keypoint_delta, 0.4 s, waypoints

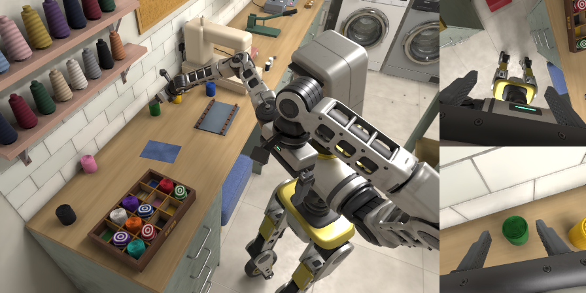R -294 891 1202, -65 67 36, 49 0 87, 73. L 134 511 411, 0 100 0, -48 0 88, 110. Base. Camera 993, 1 71 70, 100 -1 0

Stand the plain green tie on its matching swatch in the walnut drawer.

R482538511499501500499500500 L500500500 B500500500
